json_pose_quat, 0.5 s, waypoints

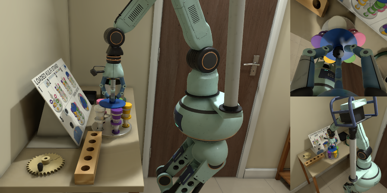R 384 99 956, 0 1 -100, 4 -100 -1, 35, tips 0 -26 146, 22 13 146, -22 12 146. Base. Camera 349 1044 1292, -10 -94 -33, -99 9 7
{"arm": {"position": [0.384, 0.099, 0.956], "rotation": [0.003, -1.000, -0.019, 0.000], "gripper": 0.035, "thumb": [0.000, -0.026, 0.146], "index": [0.022, 0.013, 0.146], "middle": [-0.022, 0.012, 0.146]}, "base": [0.000, 0.000, 0.000]}

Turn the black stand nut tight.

{"arm": {"rotation": [0.004, -0.842, -0.540, -0.004], "gripper": 0.036, "thumb": [0.000, -0.025, 0.146], "index": [0.022, 0.013, 0.147], "middle": [-0.023, 0.012, 0.146]}}
